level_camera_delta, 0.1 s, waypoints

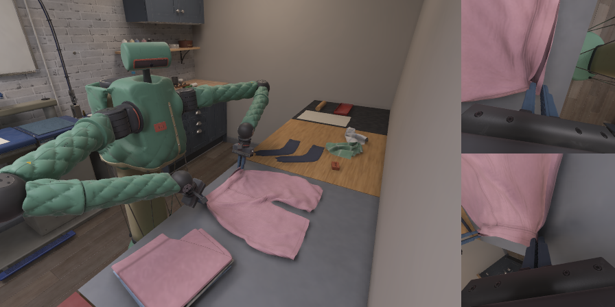R -125 680 879, 30 82 50, -42 58 -70, 3. L 57 678 1187, -12 98 -13, -85 -3 52, 11. Base. Camera 709, 0 45 89, 100 0 0

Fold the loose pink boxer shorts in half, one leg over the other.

R496496501499501500497 L496496504500500500494 B447500499
